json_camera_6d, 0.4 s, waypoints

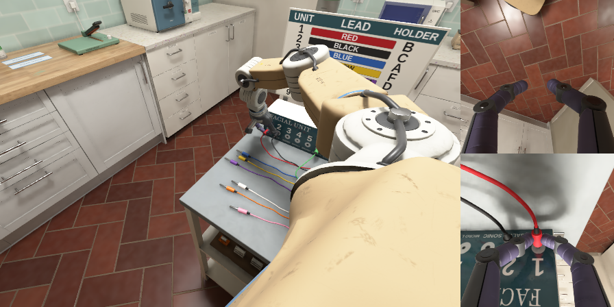R 143 -90 873, 30 40 86, -75 -45 48, 7, tips 0 -12 145, 0 11 146. L -421 393 174, -9 71 70, -8 69 -72, 25, tips 0 21 146, 0 -20 147. Base. Head -55 44. Camera 592, 0 -72 -70
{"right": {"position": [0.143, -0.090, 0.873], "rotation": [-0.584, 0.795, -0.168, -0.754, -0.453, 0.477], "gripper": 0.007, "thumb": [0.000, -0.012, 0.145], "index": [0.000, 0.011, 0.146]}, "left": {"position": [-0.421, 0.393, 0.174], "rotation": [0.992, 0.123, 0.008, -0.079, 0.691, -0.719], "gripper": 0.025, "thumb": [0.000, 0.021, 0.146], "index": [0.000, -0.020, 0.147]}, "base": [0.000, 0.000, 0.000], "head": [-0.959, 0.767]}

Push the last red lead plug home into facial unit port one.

{"right": {"position": [0.148, -0.095, 0.878], "rotation": [-0.583, 0.796, -0.163, -0.754, -0.456, 0.473], "gripper": 0.000, "thumb": [0.000, 0.005, 0.137], "index": [0.000, -0.014, 0.133]}, "left": {"position": [-0.422, 0.393, 0.174], "rotation": [0.992, 0.122, 0.008, -0.079, 0.691, -0.718], "gripper": 0.025, "thumb": [0.000, 0.021, 0.146], "index": [0.000, -0.020, 0.147]}, "base": [0.000, 0.000, 0.000], "head": [-0.958, 0.767]}
